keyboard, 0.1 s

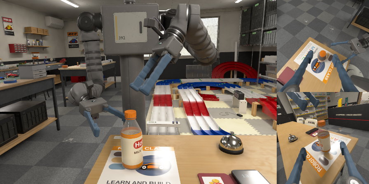R -91 246 623, 65 30 -69, -73 -1 -69, 124. L 3 102 557, -59 77 -24, -32 5 95, 72. Camera 1049, -1 21 98, 100 3 0

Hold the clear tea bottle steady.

R> d1 f1 s2 L> a2 f3 s1 i1 l1
